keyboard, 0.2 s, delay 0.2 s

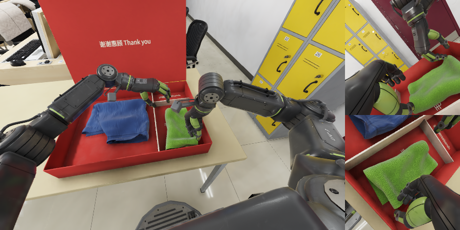R 89 444 283, 20 88 -44, -38 48 79, 19, tips 15 30 125, 21 64 125, 4 64 125, -12 64 122, -27 67 109. L -51 394 418, 44 90 4, -89 44 -9, 50, tips 15 -14 124, 21 -79 126, 4 -79 125, -13 -80 122, -27 -82 109. Base. Head -16 49. Camera 522, 0 75 66, 100 0 0

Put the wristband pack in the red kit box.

R> d4 r17 w4 i3 q2 j2 z9 thumb 1 -2 0 index 0 2 0 middle 0 2 0 ring 0 2 0 little 0 2 0
